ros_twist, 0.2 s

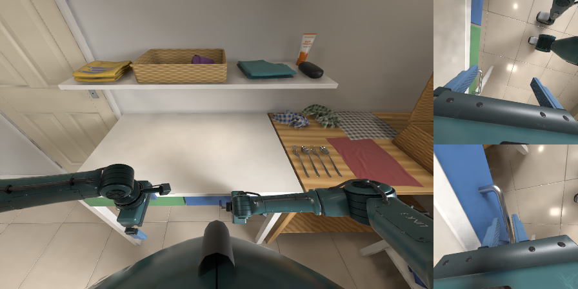R 413 -81 750, 40 0 -92, -92 0 -40, 26. L 318 219 904, 6 0 -100, -100 -2 -6, 110. Base. Head 0 43. Camera 112 0 1404, 73 0 -68, 0 -100 0

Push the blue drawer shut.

right_twist: {linear: {x: -0.015, y: -0.002, z: 0.025}, angular: {x: 0.00, y: 0.00, z: 0.00}}
right_gripper: {position: 0.026}
left_twist: {linear: {x: 0.000, y: 0.000, z: 0.000}, angular: {x: 0.00, y: 0.00, z: 0.00}}
left_gripper: {position: 0.110}
cmd_vel: {linear: {x: 0.000, y: 0.000}, angular: {z: 0.00}}
head: {pan: 0.00, tilt: 0.00}
